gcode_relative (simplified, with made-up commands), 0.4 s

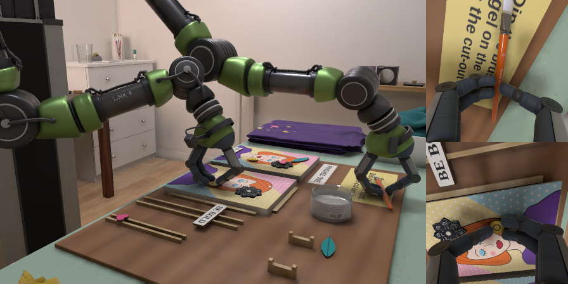R 432 74 806, 0 0 -100, -100 6 0, 12, tips 0 -14 128, 12 15 131, -12 14 131. L 752 235 791, 0 0 -100, 96 28 0, 5, tips 0 12 129, 12 -10 131, -12 -10 131. Base. Camera 807 -587 1101, -48 84 -25, 87 50 0

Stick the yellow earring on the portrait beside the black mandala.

T1 G91 G1 X13.3 Y-7.9 Z7.4 A0.0 B0.0 C0.0 S27.4
T1 M100 (thumb) 0.0 -8.9 1.6
T1 M100 (index) 0.0 8.7 0.5
T1 M100 (middle) 0.0 9.1 0.5
T2 G91 G1 X0.0 Y0.0 Z0.0 A0.0 B0.0 C0.0 S16.3
T2 M100 (thumb) 0.0 7.9 0.7
T2 M100 (index) 0.0 -8.2 1.2
T2 M100 (middle) 0.0 -8.2 1.2
